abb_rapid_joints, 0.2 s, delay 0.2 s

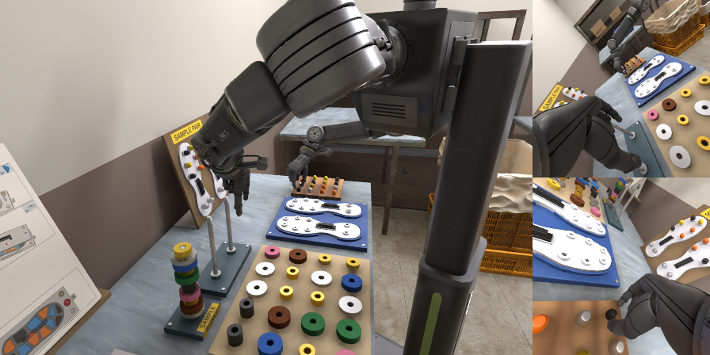R joints 21 33 -39 80 72 -57 -62, 463 -159 40, 0 0 -100, 26 96 0, 13, tips 13 21 105, 13 58 106, 5 36 62, -8 34 56, -18 33 50. L joints 72 114 -105 133 108 -36 -59, 263 341 238, 0 0 -100, -54 84 0, 38, tips 13 -5 104, 12 -73 105, 5 -36 63, -9 -33 55, -18 -33 50. Torso joints 874. Base. Camera -195 779 572, 61 -69 -40, -76 -65 -3
T_ROB_R: MoveAbsJ [20.9,33.2,-39.5,79.9,71.9,-57.3,-61.5], vmax, fine, tool0;
T_ROB_R: g_MoveTo 13.2;
T_ROB_R: Set_thumb [12.8,21.3,104.7];
T_ROB_R: Set_index [13.1,57.7,105.7];
T_ROB_R: Set_middle [5.3,36.4,62.3];
T_ROB_R: Set_ring [-8.1,33.7,55.6];
T_ROB_R: Set_little [-18.0,32.7,50.5];
T_ROB_L: MoveAbsJ [72.5,113.6,-105.2,133.1,108.3,-36.2,-58.9], vmax, fine, tool0;
T_ROB_L: g_MoveTo 37.7;
T_ROB_L: Set_thumb [12.6,-4.6,104.3];
T_ROB_L: Set_index [12.4,-73.5,105.2];
T_ROB_L: Set_middle [5.5,-36.2,62.6];
T_ROB_L: Set_ring [-8.8,-33.4,55.2];
T_ROB_L: Set_little [-18.3,-32.6,49.9];
Set_torso [874.3];
Set_base [0.0,0.0,0.0];

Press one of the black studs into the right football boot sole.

T_ROB_R: MoveAbsJ [21.0,31.6,-40.0,76.7,71.5,-56.0,-63.5], vmax, fine, tool0;
T_ROB_R: g_MoveTo 5.3;
T_ROB_R: Set_thumb [12.9,27.9,103.3];
T_ROB_R: Set_index [13.2,50.6,104.3];
T_ROB_R: Set_middle [5.2,36.4,61.7];
T_ROB_R: Set_ring [-8.1,33.8,54.8];
T_ROB_R: Set_little [-17.9,32.7,50.6];
T_ROB_L: g_MoveTo 37.5;
T_ROB_L: Set_thumb [12.2,-3.9,104.3];
T_ROB_L: Set_index [12.2,-74.2,105.3];
T_ROB_L: Set_middle [5.5,-36.2,62.7];
T_ROB_L: Set_ring [-8.8,-33.4,55.3];
T_ROB_L: Set_little [-18.1,-32.6,50.0];
